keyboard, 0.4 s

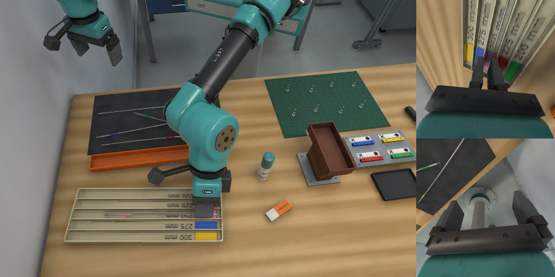R -282 474 586, 0 100 0, -93 0 37, 94. L -7 572 206, -6 90 -44, -2 44 90, 12. Camera 605, 0 83 56, 100 0 0

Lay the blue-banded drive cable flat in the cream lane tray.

L> r5 w4 x3
